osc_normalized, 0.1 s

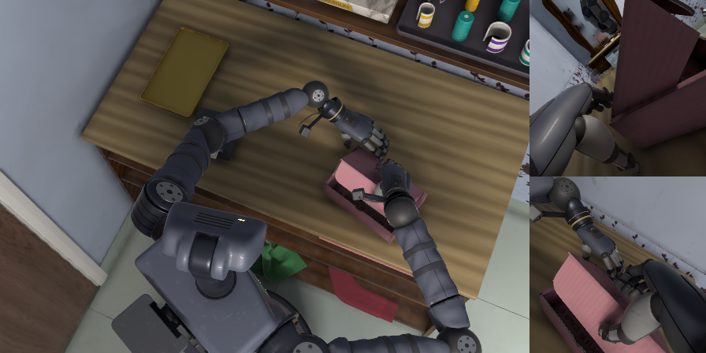R 538 -7 157, -3 29 -96, 84 53 13, 60, tips 16 8 125, 21 83 126, 4 81 126, -12 81 122, -27 82 109. L 625 109 46, 10 -36 -93, -26 89 -37, 93, tips 15 7 125, 21 -101 125, 4 -101 125, -13 -101 122, -28 -99 105. Base. Camera -53 -334 1749, 23 31 -92, 74 -67 -4

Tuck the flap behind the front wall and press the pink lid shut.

[-0.024, -0.005, -0.053, 0.036, -0.053, 0.000, 0.18, 0.000, 0.000, 0.000, 0.000, 0.000, 0.000, 0.000, -0.006, -0.001, 0.000, 0.000, 0.000, 0.000, -0.006, 0.000, 0.000, 0.000, 0.000, 0.000, 0.000, 0.000, -0.94, 0.000, 0.000, 0.000, 0.000, 0.000, 0.000, 0.000, 0.000, 0.000, 0.000, 0.000, 0.000, 0.000, 0.000, 0.000, 0.000, 0.000, 0.000]
